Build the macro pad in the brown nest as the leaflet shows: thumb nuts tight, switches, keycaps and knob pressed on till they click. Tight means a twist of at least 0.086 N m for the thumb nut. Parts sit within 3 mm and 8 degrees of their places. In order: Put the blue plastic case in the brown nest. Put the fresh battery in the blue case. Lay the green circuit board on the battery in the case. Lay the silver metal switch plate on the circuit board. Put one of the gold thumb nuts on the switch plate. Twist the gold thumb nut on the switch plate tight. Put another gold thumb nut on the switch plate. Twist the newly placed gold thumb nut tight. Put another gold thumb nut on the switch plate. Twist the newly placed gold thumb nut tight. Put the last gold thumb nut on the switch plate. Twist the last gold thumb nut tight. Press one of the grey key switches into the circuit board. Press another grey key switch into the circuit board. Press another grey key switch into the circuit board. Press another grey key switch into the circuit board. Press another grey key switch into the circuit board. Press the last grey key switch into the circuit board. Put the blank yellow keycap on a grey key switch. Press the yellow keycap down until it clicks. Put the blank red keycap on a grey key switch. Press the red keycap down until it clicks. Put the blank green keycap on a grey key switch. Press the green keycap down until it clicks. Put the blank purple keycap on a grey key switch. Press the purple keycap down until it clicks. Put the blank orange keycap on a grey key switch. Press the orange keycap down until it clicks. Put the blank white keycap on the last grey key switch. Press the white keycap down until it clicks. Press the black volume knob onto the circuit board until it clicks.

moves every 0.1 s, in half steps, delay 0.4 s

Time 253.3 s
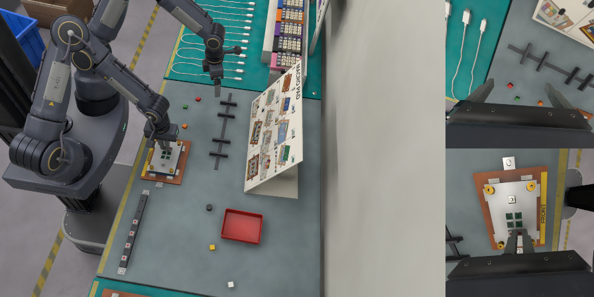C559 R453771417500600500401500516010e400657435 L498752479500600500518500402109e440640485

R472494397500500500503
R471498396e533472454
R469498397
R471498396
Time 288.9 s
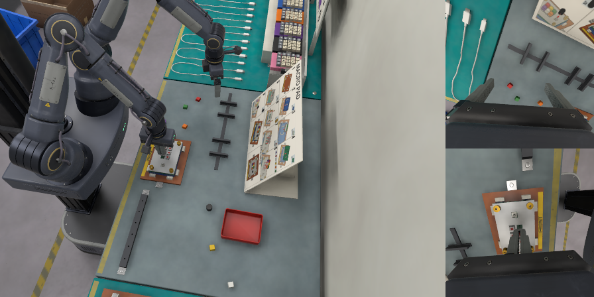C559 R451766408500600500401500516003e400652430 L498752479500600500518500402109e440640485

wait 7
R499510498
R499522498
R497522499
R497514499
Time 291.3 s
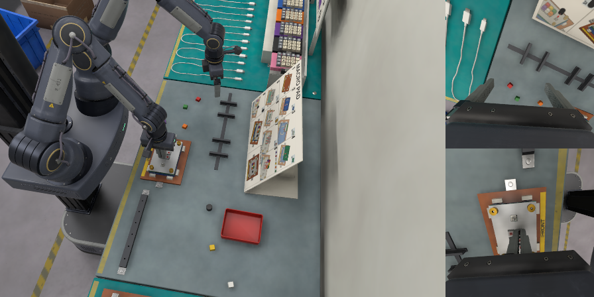C559 R451771408500600500401500516003e404655431 L498752479500600500518500402109e440640485

R497498499500500500507
hold
hold
hold
hold
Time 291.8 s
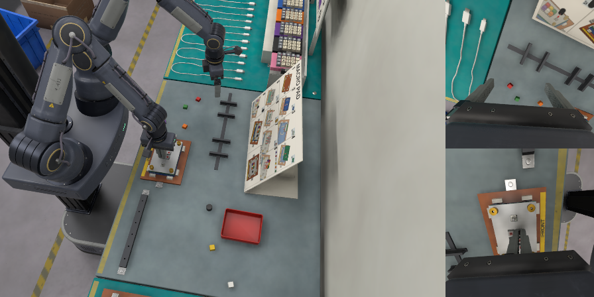C559 R451771408500600500401500516003e403655431 L498752479500600500518500402109e440641485

hold
hold
R502466490
R509438478499500498520
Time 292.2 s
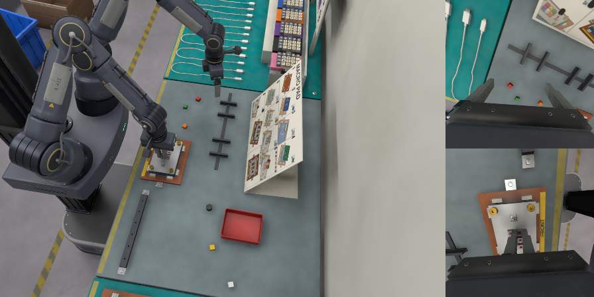C559 R451771408500600500401500516010e403655431 L498752479500600500518500402109e440640485

R526450451
R541478423500500500500
R550494409e573502458
R552498404e576508454
R551498406e573510449
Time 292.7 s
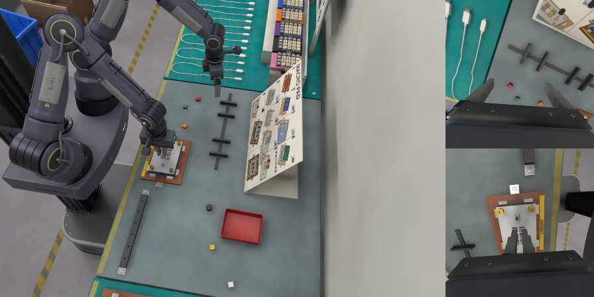C559 R453763405501600500401501516010e400651429 L498752479500600500518500402109e440640485

R550498409e567510447
R551498406e567514443
R550500405e564518440
R549500407e559522440
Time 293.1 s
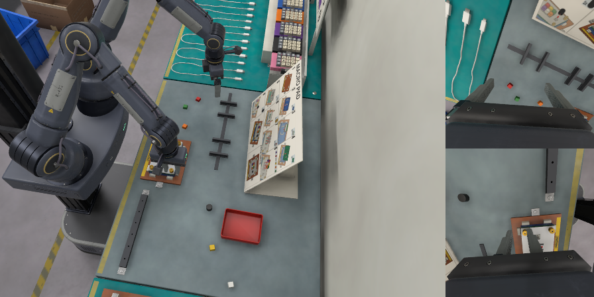C559 R464762385500600500401500516030e414651420 L498752479500600500518500402109e440640485

R552498404e557526437
R550498409e553528437
R550500409e550530436
R553500406e548534432
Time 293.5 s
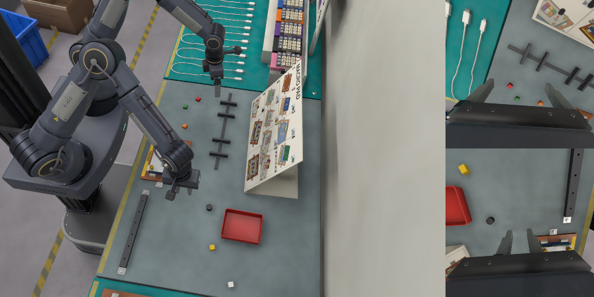C559 R475762365500600500401500516030e428653408 L498752479500600500518500402109e440640485

R551502406e545540430
R547512415
R539522428
R524534454
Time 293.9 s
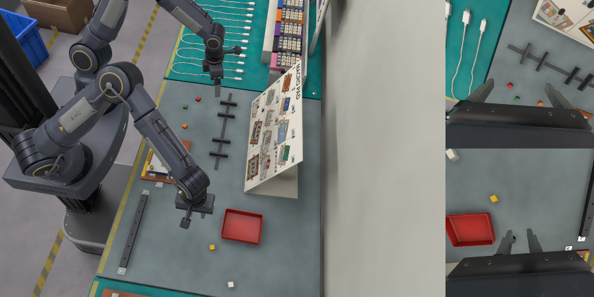C559 R487762345500600500401500516030e440659394 L498752479501600500518500402109e439640485

R510540479
R502530495
R498518501
R498506501
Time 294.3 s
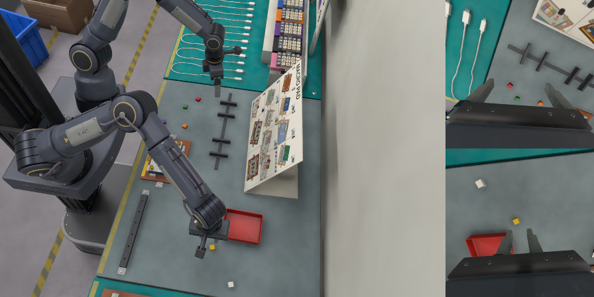C559 R497765327500600500401500516030e449668379 L498752479501600500518500402109e439640485

hold
hold
hold
hold
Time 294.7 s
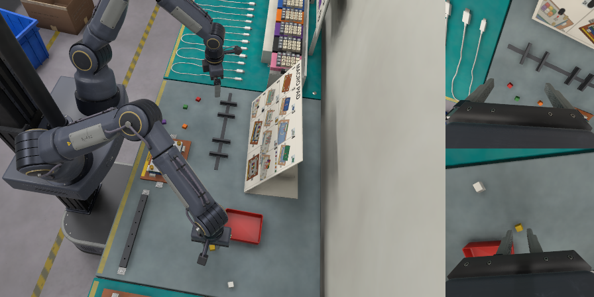C559 R497771326500600500401500516030e451673376 L498752479500600500518500402109e439640485

R498498501
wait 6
R498508501500464500496
R500516500500434500500e503504485
R500526500500450500496
R500532500
R497528499
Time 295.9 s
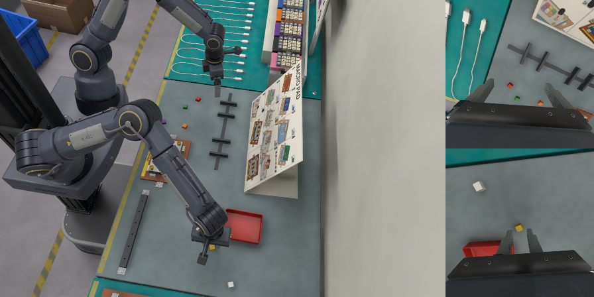C559 R497771326500600500401500513030e451673376 L498752479500600500518500402109e439640485

R498520501
R498512501
R498506501500500500496
hold
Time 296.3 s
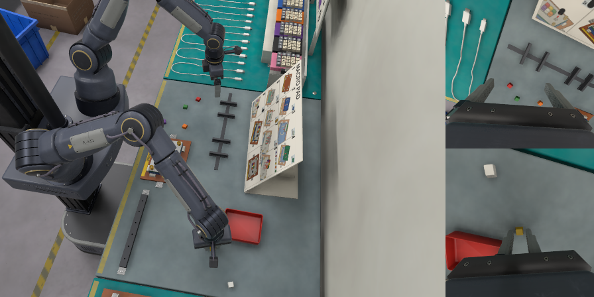C559 R498778326500600500401500484026e452675374 L498752479500600500518500402109e440640485

R497500499500500500496
hold
R497498499500500500496
hold
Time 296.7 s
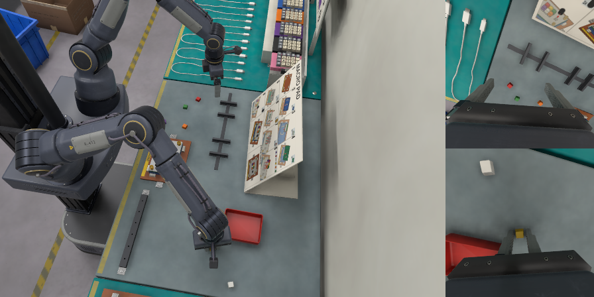C559 R498780327500600500401500484026e453677373 L498752479500600500518500402109e440640485

R497498499500500500496
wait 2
R498498501500500500496
R498498501500500500496
hold
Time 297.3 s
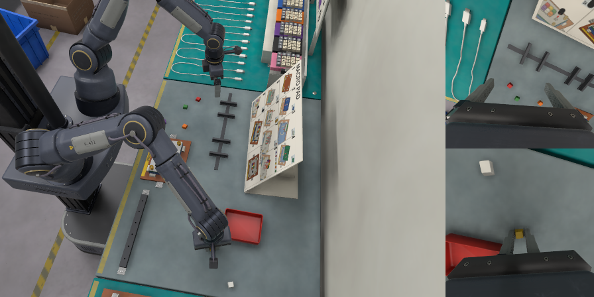C559 R498780326500600500401500484022e453677373 L498752479500600500518500402109e440640485

R500500500500500500496
R500500500500500500505
hold
hold
R497464499
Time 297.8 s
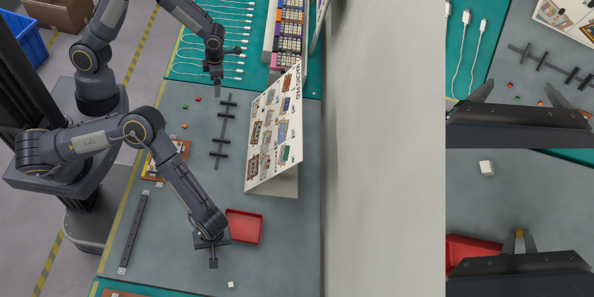C559 R498780327500600500401500484017e453677373 L498752479500600500518500402109e440640485

R496428502
R492412511
R484422526500504500500e473452532
R471448558500508500500e469456554
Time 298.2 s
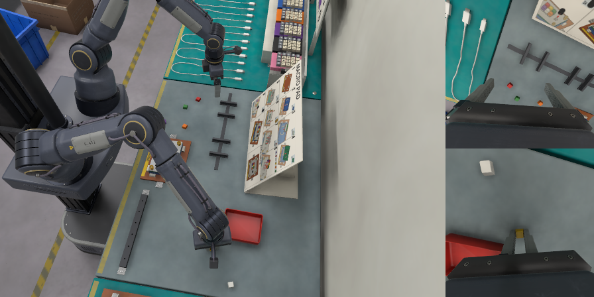C559 R498780327499600500401499484017e453677373 L498752479500600500518500402109e440640485

R458478585500508500500e466462569
R452496599500510500500e462466576
R450498600500512500500e461472574
R449500598501510502500e459476573
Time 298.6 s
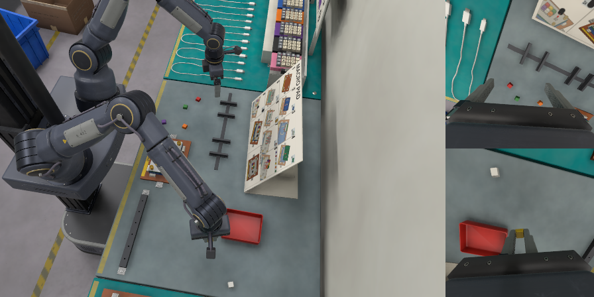C559 R496763331500600500401500486017e448666377 L498752478500600500518500402109e440640485

R450500595501510502500e456480568
R451500597500510500500e452482568
R451498597500510500500e447486568
R450498600500510500500e443490568
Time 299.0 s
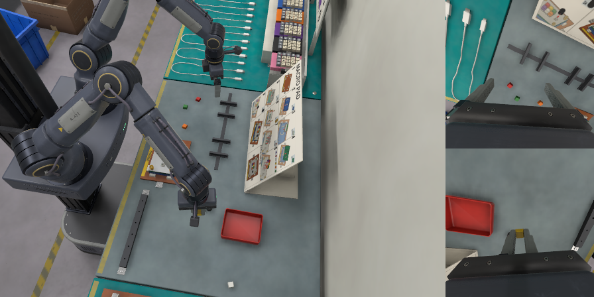C559 R485762352500600500400500494017e439658393 L498752479500600500518500402109e439640485

R451498597500510500500e443494563
R451500597503512501500e439496561
R450500595503512501500
R449500598500510500500
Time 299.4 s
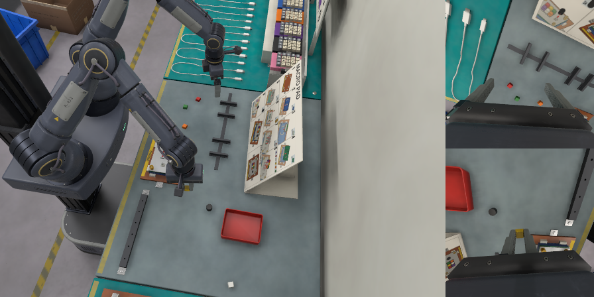C559 R475762374500600500400500502017e428653408 L498752479500600500518500402109e440640485

R452500594500510500500
R458504580500508500500
R468508559501506502500
R480512535
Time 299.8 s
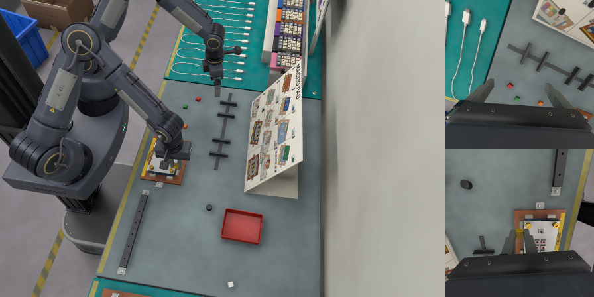C559 R465762395500600500401500510017e414652422 L498752479500600500518500402109e440640485

R491514514502502499500e497512513
R497510504
hold
hold
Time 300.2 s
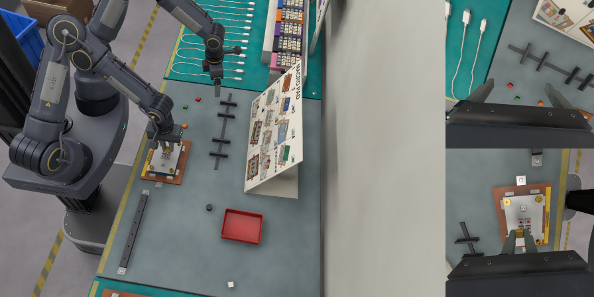C559 R457763411500600500401500516017e401654431 L498752479500600500518500402109e440640485

hold
hold
hold
R498500496
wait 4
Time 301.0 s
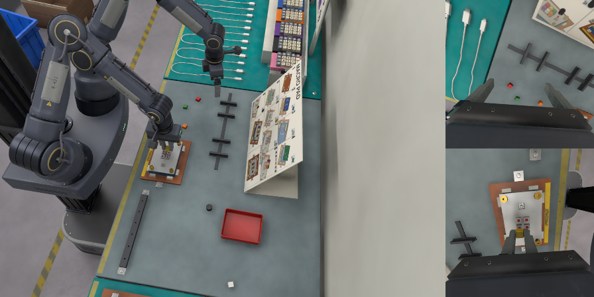C559 R456765412500600500401500516017e400655433 L498752479500600500518500402109e440640485

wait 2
R499512498
R499524498
R499524498
R497518499
R497508499
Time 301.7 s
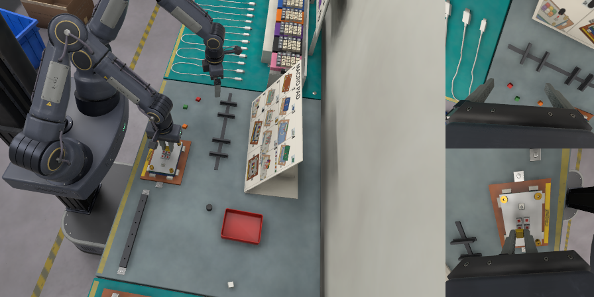C559 R456765412500600500401500516017e401655433 L498752479500600500518500402109e440640485

hold
hold
R497500499500500500510
R497500499500500500506
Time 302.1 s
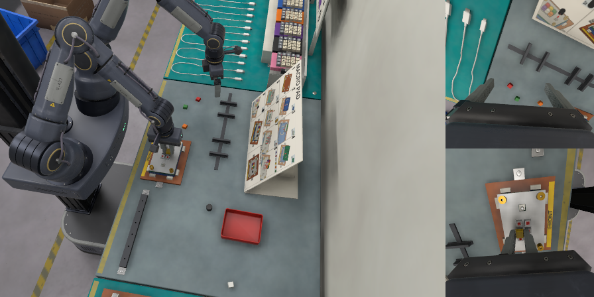C559 R456770412500600500401500516017e404657433 L498752479500600500518500402109e440640485

hold
R499498498
hold
hold
hold
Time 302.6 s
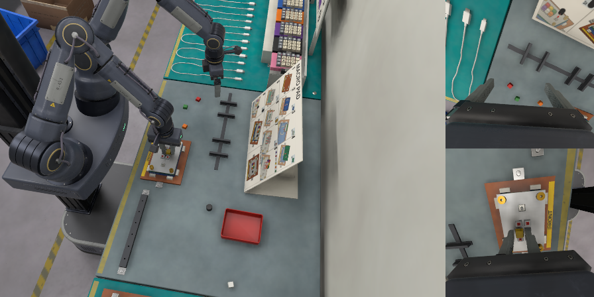C559 R456770412500600500401500516024e404657433 L498752479500600500518500402109e440640485

hold
hold
R497482499
R496470497500500500477
R496476497
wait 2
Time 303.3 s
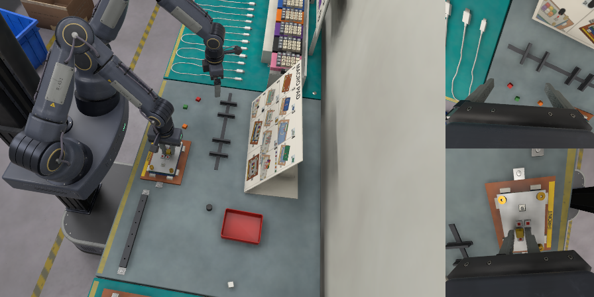C559 R456770412500600500401500516023e404657433 L498752479500600500518500402109e440640485

hold
hold
hold
R499506498
